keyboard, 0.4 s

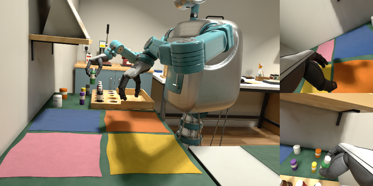R -252 191 1201, -6 87 -49, -99 0 11, 22, tips 15 28 125, 22 64 125, 4 67 126. L -20 201 820, 0 100 0, 67 0 74, 60, tips 15 -10 124, 21 -85 125, 4 -84 125. Base. Camera 1131, 2 22 97, 100 -9 0

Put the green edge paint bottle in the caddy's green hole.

R> d27 f19 w46 x15
